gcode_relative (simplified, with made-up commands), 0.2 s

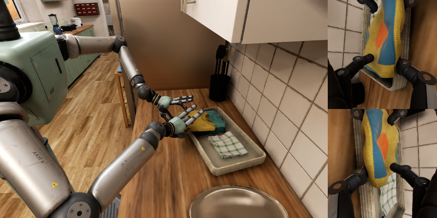R 645 -30 995, 72 54 -43, 49 4 87, 29, tips 0 -26 145, 23 100 132, 0 21 146, -23 103 129. L 642 65 993, 79 -42 -45, -51 -4 -86, 30, tips 0 25 145, 23 -99 132, 0 -23 146, -23 -101 130. Base. Camera 441 -658 1524, 12 83 -55, 98 -17 -4

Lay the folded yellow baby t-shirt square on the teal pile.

T1 G91 G1 X0.2 Y0.4 Z0.0 A0.1 B0.5 C-0.5 S25.5
T1 M100 (thumb) 0.0 0.3 0.8
T1 M100 (middle) 0.0 -1.1 -0.4
T1 M100 (ring) 0.0 -0.9 -0.5
T2 G91 G1 X-0.9 Y-0.2 Z0.1 A0.1 B0.5 C0.0 S29.3
T2 M100 (thumb) 0.0 2.5 1.0
T2 M100 (middle) 0.0 -2.8 1.1
